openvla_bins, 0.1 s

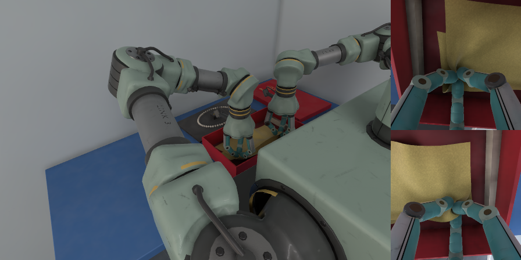R 296 5 816, 9 80 59, 99 -2 -13, 5, tips 0 -12 146, 0 3 143, -14 8 144. L 138 74 744, 9 80 59, 34 -58 74, 3, tips 0 10 146, 3 -4 144, -12 -4 142. Base. Camera 539, -9 -80 -59

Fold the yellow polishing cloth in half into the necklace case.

128 128 128 128 128 128 0 128 128 128 128 128 128 128 128 128 128 128 128 128 128 128 0 128 128 128 128 128 128 128 128 128 128 128 128
